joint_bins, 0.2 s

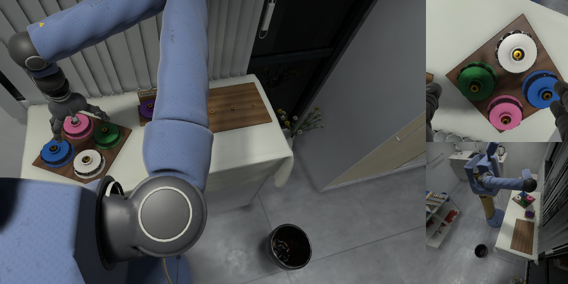R joints 106 13 -103 126 -73 3 90, 531 81 1121, 5 4 -100, -38 92 1, 152, tips 0 -90 178, 15 89 178, -15 89 178. Torso joints 848. Base. Camera -48 -267 1908, 50 -14 -86, -16 -99 7

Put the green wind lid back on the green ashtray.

143 118 130 139 134 134 149 255 128 128 128 128 128 128 128 128 128 129 128 128 128
